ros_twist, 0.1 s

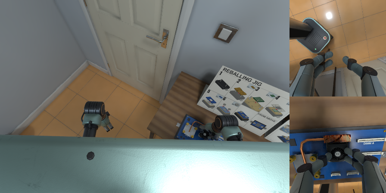R 275 -363 44, -2 -2 -100, -50 -86 3, 31, tips 0 -23 145, 12 25 147, -12 25 147. L 306 231 82, -3 3 -100, 77 64 -1, 24, tips 0 21 145, 12 -20 147, -12 -20 146. Base. Camera 112 1 871, 44 1 -90, 3 -100 0

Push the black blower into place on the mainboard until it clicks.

right_twist: {linear: {x: 0.000, y: 0.000, z: 0.012}, angular: {x: 0.00, y: 0.00, z: 0.00}}
right_gripper: {position: 0.059}
right_thumb: {thumb_x: 0.000, thumb_y: -0.087, thumb_z: -0.010}
right_index: {index_x: 0.000, index_y: 0.066, index_z: 0.000}
right_middle: {middle_x: 0.000, middle_y: 0.066, middle_z: 0.000}
left_twist: {linear: {x: 0.000, y: 0.000, z: 0.000}, angular: {x: 0.00, y: 0.00, z: 0.00}}
left_gripper: {position: 0.024}
left_thumb: {thumb_x: 0.000, thumb_y: 0.000, thumb_z: 0.000}
left_index: {index_x: 0.000, index_y: 0.000, index_z: 0.000}
left_middle: {middle_x: 0.000, middle_y: 0.000, middle_z: 0.000}
cmd_vel: {linear: {x: 0.000, y: 0.000}, angular: {z: 0.00}}
